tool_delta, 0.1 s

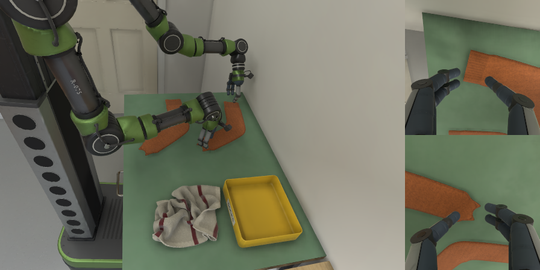R 113 756 740, 0 100 -1, -47 -1 -88, 44, tips 0 -31 145, 12 30 147, -12 30 147. L 246 757 1068, 0 100 0, 24 0 -97, 44, tips 0 31 146, 12 -30 147, -12 -30 147. Base. Camera 1664, 8 70 71, 99 -12 0

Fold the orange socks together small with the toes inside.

R499494530501500500499t500500500i500500500m500500500 L507498530500500501500t500500500i500500500m500500500 B500500500
